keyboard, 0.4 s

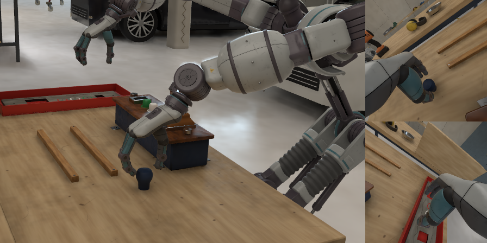R -306 411 1961, -1 100 0, -88 -1 -47, 79, tips 21 8 153, 30 108 155, 5 108 155. L -68 539 1266, 0 100 0, 88 0 47, 60, tips 21 -18 153, 30 -98 155, 6 -98 154. Base. Camera 606, 2 31 95, 100 -6 0

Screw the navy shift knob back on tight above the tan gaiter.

L> f15 w1
